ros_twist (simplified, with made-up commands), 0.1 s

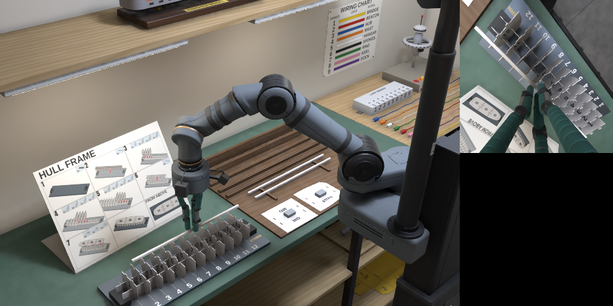R 404 477 104, 0 -1 -100, -100 0 0, 12. Base. Camera -621 1228 1125, 64 -56 -53, -65 -76 1

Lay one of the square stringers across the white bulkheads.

twist: {linear: {x: -0.001, y: 0.073, z: -0.031}, angular: {x: 0.00, y: 0.00, z: 0.00}}
gripper: {position: 0.000}
cmd_vel: {linear: {x: 0.000, y: 0.000}, angular: {z: 0.00}}
